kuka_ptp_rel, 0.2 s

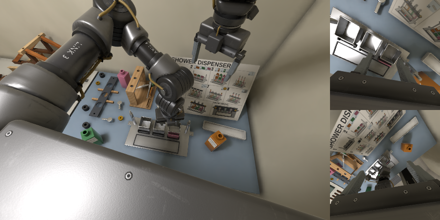R joints 128 2 -108 96 -69 36 -150, 476 -20 393, 0 0 -100, -44 -90 0, 110. L joints 95 4 -118 123 -68 -17 49, 391 80 115, 14 1 -99, 40 -92 4, 64. Torso joints 798. Base. Camera 115 18 679, 50 15 -85, 29 -96 0

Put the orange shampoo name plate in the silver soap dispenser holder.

R: PTP_REL {A1 0.04, A2 0.46, A3 0.16, A4 0.61, A5 0.05, A6 -0.19, A7 0.22}
L: PTP_REL {A1 1.93, A2 7.55, A3 1.37, A4 -4.47, A5 0.72, A6 5.78, A7 2.03}
